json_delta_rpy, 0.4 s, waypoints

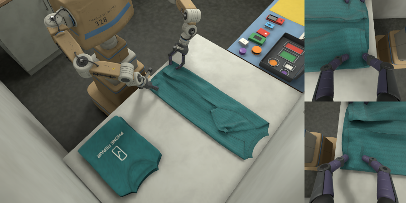R 499 -88 18, 0 53 -85, 100 1 0, 34, tips 0 -25 146, 0 25 147. L 503 101 18, 0 -54 -84, -100 0 0, 33, tips 0 26 146, 0 -24 147. Base. Camera 1058 -604 1163, -37 33 -87, 74 67 -6

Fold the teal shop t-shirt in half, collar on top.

{"right": {"position": {"x": 4.1, "y": -0.5, "z": -4.0}, "rotation": {"roll": 0.1, "pitch": -0.1, "yaw": -0.1}, "grip": 0.17, "thumb": {"thumb_x": 0.0, "thumb_y": 6.8, "thumb_z": 0.0}, "index": {"index_x": 0.0, "index_y": -4.0, "index_z": -0.1}}, "left": {"position": {"x": 4.3, "y": 0.4, "z": -3.9}, "rotation": {"roll": 0.1, "pitch": -0.2, "yaw": 0.4}, "grip": 0.17, "thumb": {"thumb_x": 0.0, "thumb_y": -6.3, "thumb_z": 0.1}, "index": {"index_x": 0.0, "index_y": 7.1, "index_z": 0.0}}, "base": {"forward": -0.8, "left": 0.0, "turn_left": 0.0}}
